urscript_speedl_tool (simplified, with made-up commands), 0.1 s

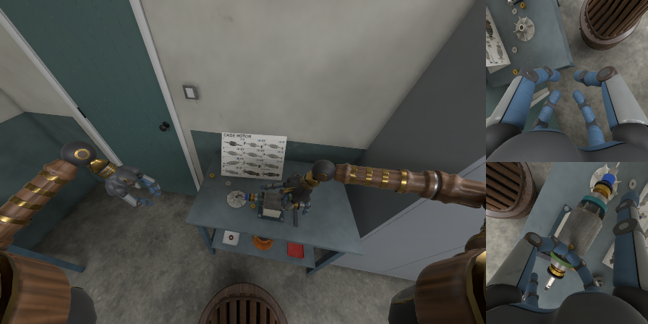R 204 721 422, -34 93 10, 39 4 92, 1, tips 0 -10 163, 126 0 173, 0 10 163, -122 0 174. L -399 610 377, 43 90 0, 25 -12 -96, 43, tips 0 31 179, 31 0 179, 0 -31 179, -32 0 179. Base. Head 0 46. Camera 896, 0 72 69, 100 0 0

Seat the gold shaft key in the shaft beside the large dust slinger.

right: speedl(in_tool([-0.199, 0.082, -0.068, 0.12, 0.16, -0.38]), a=5)
right: rq_move(255)
right: set_thumb([0.000, 0.000, 0.000])
right: set_index([0.000, 0.000, 0.000])
right: set_middle([0.000, 0.000, 0.000])
right: set_ring([0.000, 0.000, 0.000])
left: speedl(in_tool([0.000, 0.000, 0.000, 0.00, 0.00, 0.00]), a=5)
left: rq_move(198)
left: set_thumb([0.000, 0.000, 0.000])
left: set_index([0.000, 0.000, 0.000])
left: set_middle([0.000, 0.000, 0.000])
left: set_ring([0.000, 0.000, 0.000])
set_base([0.000, 0.000, 0.00])
set_head([0.00, 0.00])
